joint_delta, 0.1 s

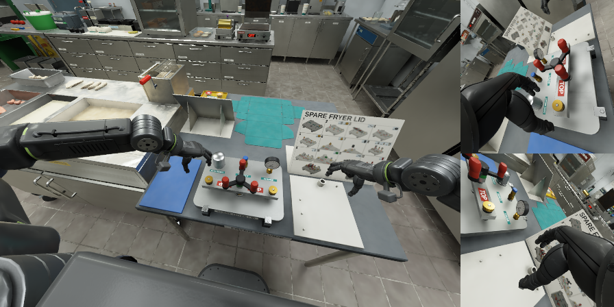R joints 96 85 -107 123 81 -43 5, 442 -291 1002, 0 0 -100, 82 58 0, 70, tips 13 -2 105, 20 80 106, 5 81 105, -8 33 56, -18 33 50. L joints 100 71 -110 131 79 -45 12, 414 177 1015, -1 1 -100, -63 78 2, 61, tips 12 -3 104, 20 -77 106, 5 -77 106, -9 -35 52, -18 -33 47. Torso joints 773. Base. Camera 129 14 1440, 64 12 -76, 18 -98 0

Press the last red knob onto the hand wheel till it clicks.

R500499500500499500501501t500500500i500500500m500500500r500500500l500500500 L499597507461555491398508t501504500i500496500m500496500r500501503l501500502 B500500500
